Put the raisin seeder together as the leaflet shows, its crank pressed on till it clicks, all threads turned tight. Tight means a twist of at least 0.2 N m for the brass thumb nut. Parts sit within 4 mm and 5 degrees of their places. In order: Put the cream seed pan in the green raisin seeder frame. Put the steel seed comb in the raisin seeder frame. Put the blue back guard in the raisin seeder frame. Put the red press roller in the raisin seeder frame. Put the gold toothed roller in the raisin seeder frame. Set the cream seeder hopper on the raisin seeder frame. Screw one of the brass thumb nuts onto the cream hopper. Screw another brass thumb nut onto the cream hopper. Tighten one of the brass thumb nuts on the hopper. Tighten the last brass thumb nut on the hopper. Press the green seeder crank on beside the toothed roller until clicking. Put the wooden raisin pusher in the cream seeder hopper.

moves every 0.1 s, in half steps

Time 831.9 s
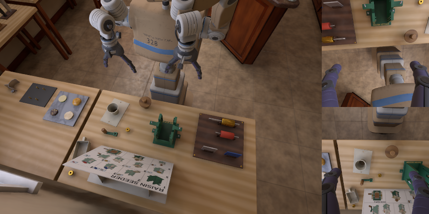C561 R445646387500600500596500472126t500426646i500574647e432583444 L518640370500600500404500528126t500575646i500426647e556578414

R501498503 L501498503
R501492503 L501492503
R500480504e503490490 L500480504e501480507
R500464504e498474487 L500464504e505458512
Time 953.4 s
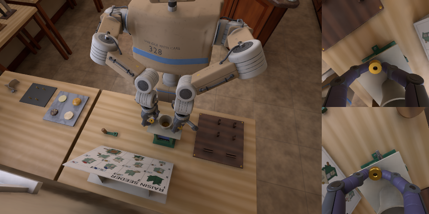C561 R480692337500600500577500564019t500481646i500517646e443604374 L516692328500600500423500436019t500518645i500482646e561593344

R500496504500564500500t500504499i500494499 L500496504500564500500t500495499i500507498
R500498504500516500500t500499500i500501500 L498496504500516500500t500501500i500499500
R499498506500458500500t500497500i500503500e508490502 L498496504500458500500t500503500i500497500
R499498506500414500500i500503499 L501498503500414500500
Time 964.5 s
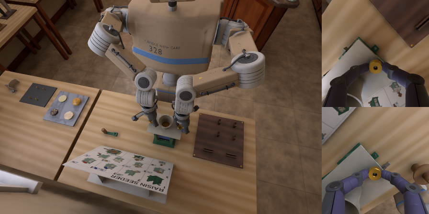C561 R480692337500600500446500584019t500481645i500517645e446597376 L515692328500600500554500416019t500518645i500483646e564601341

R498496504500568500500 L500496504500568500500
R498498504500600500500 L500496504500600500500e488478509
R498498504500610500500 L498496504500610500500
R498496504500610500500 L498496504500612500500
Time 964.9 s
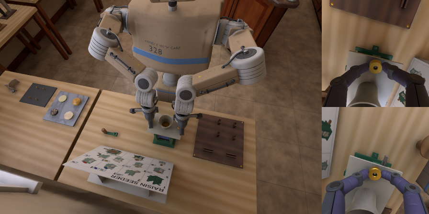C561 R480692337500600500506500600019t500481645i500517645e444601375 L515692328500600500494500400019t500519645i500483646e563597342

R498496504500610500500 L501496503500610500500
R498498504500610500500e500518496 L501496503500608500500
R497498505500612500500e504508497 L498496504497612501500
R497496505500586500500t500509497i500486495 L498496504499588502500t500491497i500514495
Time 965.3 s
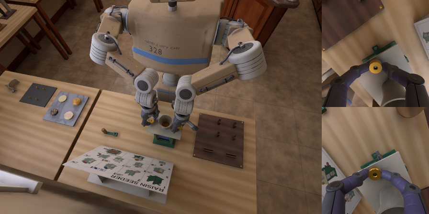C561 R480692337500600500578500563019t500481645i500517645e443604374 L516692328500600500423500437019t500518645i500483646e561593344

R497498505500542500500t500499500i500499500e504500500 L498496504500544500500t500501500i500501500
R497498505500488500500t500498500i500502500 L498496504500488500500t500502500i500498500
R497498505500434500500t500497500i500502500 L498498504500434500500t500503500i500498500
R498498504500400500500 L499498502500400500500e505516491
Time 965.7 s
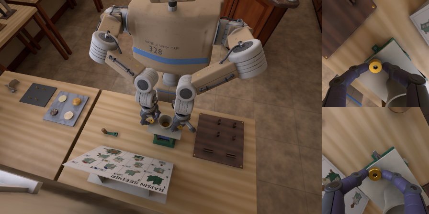C561 R480692337500600500576500565024t500478645i500519646e443603374 L515692328500600500424500434025t500521645i500480646e561593344

R500496504500390500500t500499500 L501498503500390500500
R500496504500390500500t500501500 L501498503498390499500t500499500
R501498503500390500500t500501500i500501500 L500498504501392498500t500499500
R498498504500390500500t500499500i500502500e509488505 L499496502501392498500
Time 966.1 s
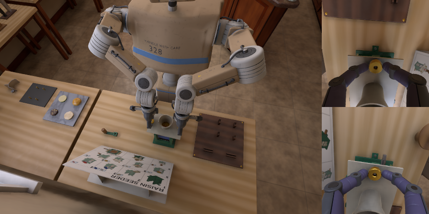C561 R480692337500600500503500600025t500478646i500520646e446598376 L515692328500600500496500400025t500521645i500480646e563597342

R498496504500392500500t500499500e502498501 L499498502500390500500
R499496502498416499500t500501500i500498500 L500498504500414500500t500498500i500504499
R501498503498458499500t500508498i500488497 L500498504500458500500t500491497i500514495
R500498504500512500500t500515495i500479492 L498498504500512500500t500484494i500524490
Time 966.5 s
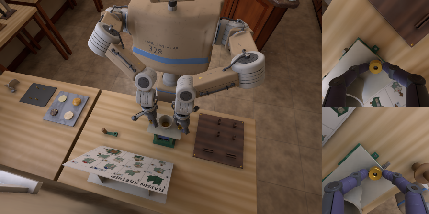C561 R480692337500600500447500585023t500479645i500519646e446597376 L515692328500600500553500415022t500520645i500482646e564601341

R498498504500566500500t500501501i500502501 L499496502500566500500t500482492i500526488
R498498504500598500500t500505499i500493498 L499496502500598500500t500482493e488478509
R498498504500610500500t500512495i500482493 L499496502498610499500
R498498504500610500500t500518492i500473487 L498496504497610501500
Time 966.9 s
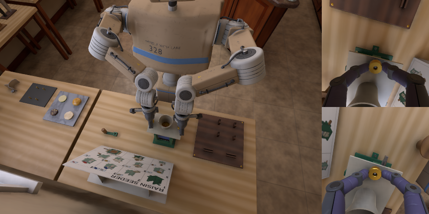C561 R480692337500600500507500600020t500480646i500517646e444601375 L516692328500600500494500400019t500518645i500483645e562597342

R498498504500610500500i500475488 L498496504499610502500
R497498505500610500500t500518493i500474488 L498496504500610500500
R497496505500608500500e501508498 L498496504500608500500
R497496505500586500500t500509497i500486495 L498496504500586500500t500491497i500514495
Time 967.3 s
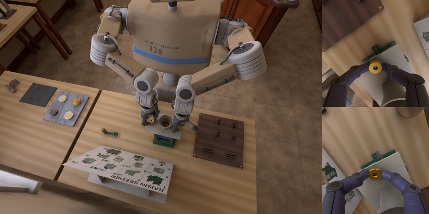C561 R480692337500600500578500563019t500481645i500517645e443605373 L516692328500600500422500437019t500518645i500483645e561593344

R499498506500542500500t500499500i500499500 L500496504500542500500t500501500i500501500
R497498505500488500500t500498500i500502500 L498496504500488500500t500502500i500498500
R497498505500434500500t500498500i500502500 L498496504500434500500t500502500i500498500e500510496
R500498504500400500500e515478506 L498498504500402500500
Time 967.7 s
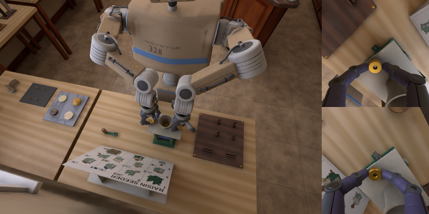C561 R480692337500600500576500565024t500479645i500519646e443604374 L515692328500600500425500434024t500521645i500480646e561593344

R501496503500388500500 L501498503500390500500
R499496502500390500500 L501498503498392499500
R498498504500388500500 L501498503501388498500
R498498504500390500500 L501498503500390500500
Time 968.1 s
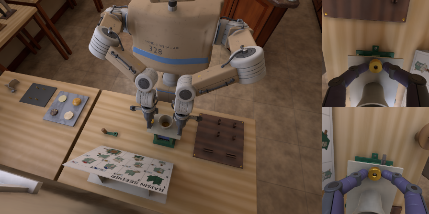C561 R480692337499600500504500600025t500478646i500519646e445599375 L515692328500600500496500400025t500521645i500480646e563598342

R500496504500390500500e505492503 L501498503500388500500e501518494
R500496504498416499500t500504501i500498501 L501498503501416498500t500496501i500503501
R498498504498458499500t500503499i500496499 L498496504500458500500t500497499i500505499
R496498503500510500500t500510497i500485495 L498498504500510500500t500490497i500515495
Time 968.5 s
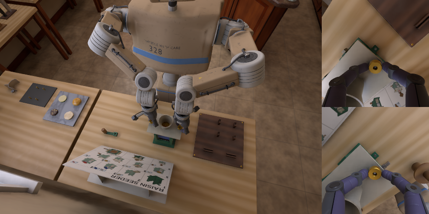C561 R480692337500600499447500585023t500479646i500519646e446596376 L515692328500600500553500415023t500520646i500481646e564600341

R498498504500566500500t500516493i500476489 L500498504500566500500t500484493i500524489
R498498504500600500500t500518492i500475488 L498496504500600500500t500483492i500525488
R498496504500608500500t500519492i500474488 L498496504498608499500t500481492i500526488
R498496504500610500500 L498496504499610502500
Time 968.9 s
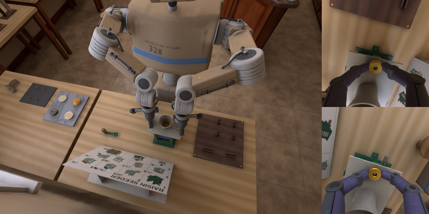C561 R480692337500600500506500600019t500481645i500516645e444601375 L516692328500600500494500400019t500518645i500483645e563598342

R498496504500612500500 L498496504499610502500t500482493e490478510
R498496504500610500500 L498496504500610500500
R497496505500608500500e501508498 L498496504500608500500
R497496505500588500500t500509497i500487495 L498496504500588500500t500491497i500514495
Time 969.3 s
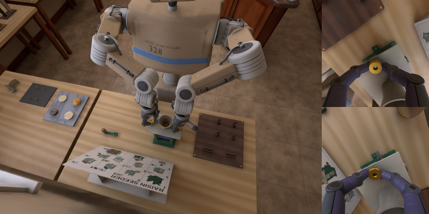C561 R480692337500600500578500563019t500481645i500517645e443605373 L516692328500600501423500436019t500518645i500482645e561593344

R497496505500544500500t500499500i500499500 L500496504499544502500t500501500i500501500
R497498505500488500500t500498500i500502500e505490503 L500496504499488502500t500502500i500498500
R497498505500434500500t500498500i500502500 L498496504498434499500t500502500i500498500
R497496505500398500500 L498498504499400497500
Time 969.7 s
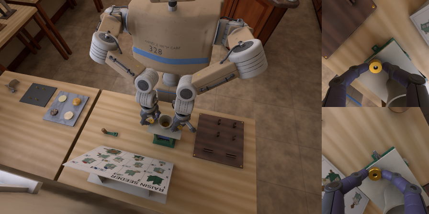C561 R480692337500600500576500565024t500479645i500519646e444603374 L515692328500600500425500434024t500521646i500480646e561593344

R498496504500390500500t500499500 L499498502500390500500
R501498503500392500500 L502498501500392500500t500500499e505520491
R501498503500390500500t500501500 L501498503500390500500
R500498504500388500500e507490504 L501498503500390500500
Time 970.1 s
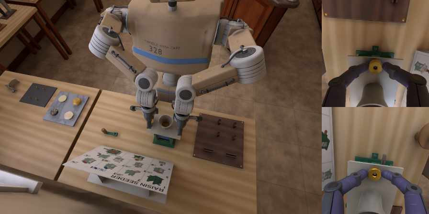C561 R480692337499600500505500600025t500478645i500520646e446598376 L515692328500600500496500400025t500521645i500480646e563597342

R498496504500388500500i500501500e502498501 L501498503500390500500
R499496502498414499500i500498500 L498498504501412498500t500498502i500503501
R498498504498456499500t500507498i500490497 L498496504501454498500i500499501
R498498504500486500500t500514495i500479492 L500496504500486500500t500497501
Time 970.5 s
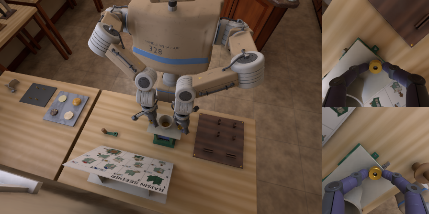C561 R480692337500600499447500585022t500479645i500518646e446597376 L515692328500600500554500416024t500521646i500480647e564601341

Rt500518493i500474488 Lt500497499i500505498
Lt500490496i500517494
Rt500518493i500474488 L498498504t500484493i500526489
Lt500482492i500526488
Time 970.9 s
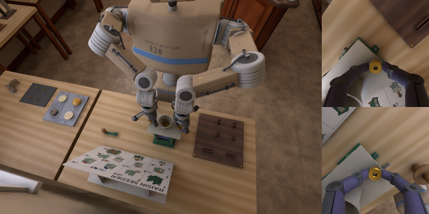C561 R480692337499600500446500584019t500481645i500517645e446597376 L515692328500600500554500416020t500519646i500483646e564601341

R500496504500524500500 L499498502500526500500t500482492i500526488
R500496504500568500500 L499498502500568500500i500525489
R498498504500598500500 L498496504500598500500t500483493
R498498504500608500500 L500496504499608502500e490478510
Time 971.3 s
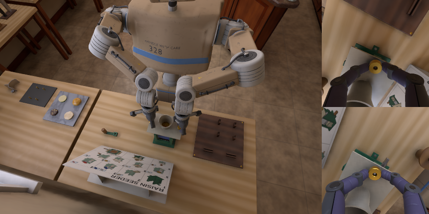C561 R480692337500600500487500599019t500481645i500516645e445600375 L515692328500600500513500401019t500518645i500483646e563599341

R498496504500608500500 L500496504499608502500
R498496504500608500500 L498496504498608499500
R498498504500612500500e498518495 L498496504498610499500
R497498505500612500500 L498496504500612500500t500484494i500524490
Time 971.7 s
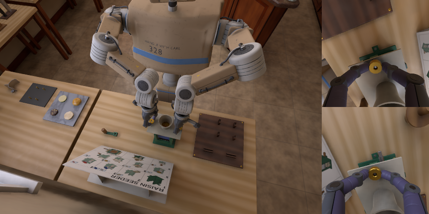C561 R480692337500600500563500578019t500481645i500517645e443604374 L516692328500600500438500422019t500518645i500483646e561594344

R497496505500586500500t500509497i500487495e501506498 L498498504500588500500t500492497i500513496
R497498505500542500500t500501500i500499500 L498498504499542502500t500500499i500501500
R497498505499490502500t500498500i500502500 L500498504499490502500t500502500i500498500
R497498505500434500500t500497500i500502500 L498498504500434500500t500503500i500497500
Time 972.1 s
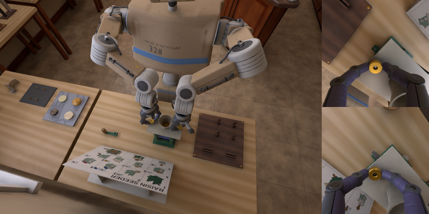C561 R480692337500600500585500552022t500480646i500518646e443605373 L516692328500600500415500447023t500520645i500481646e561592344

R500498504500400500500 L498498504501400498500t500502500
R501496503500390500500 L499498502500390500500e505518491
R500496504500388500500 L501498503500390500500i500499500
R500498504500390500500t500501500i500501500 L501496503500392500500t500501500i500498500
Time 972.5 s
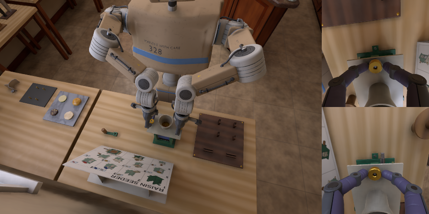C561 R480692337499600500524500597025t500477645i500520646e445600375 L515692328500600500476500403027t500522646i500479646e562596342

R498498504501390498500 L501496503500390500500
R498496504501392498500e505492503 L501498503501390498500
R498496504498416499500t500499501i500500501 L499498502501414498500t500496500i500505500
R499498502498456499500t500504499i500494499 L498498504500458500500i500505500
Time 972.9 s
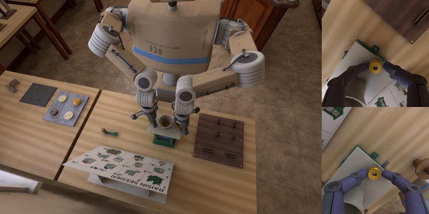C561 R480692337500600500451500587026t500478646i500520646e446597376 L516692328500600500549500413028t500522646i500478646e564601341

R499498502500512500500t500511496i500484494 L500498504500512500500
R500498504500566500500t500519493i500474489 L500498504498566499500i500504499
R500496504500600500500t500518493i500474488 L498496504500600500500t500491496i500514494e488478509
R498496504500608500500t500518493 L498496504500608500500t500484493i500525488
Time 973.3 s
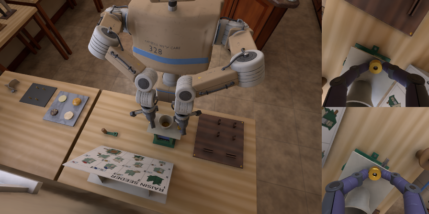C561 R480692337500600500486500599019t500481645i500517645e445600375 L515692328500600500514500401022t500520646i500482646e563599341

R498496504500610500500 L499496502499610502500t500482492i500526487
R498496504500612500500 L501496503499612502500t500482493i500527488
R498496504500610500500e500518496 L498496504500612500500i500526488
R498496504500610500500e505506498 L498494504500610500500
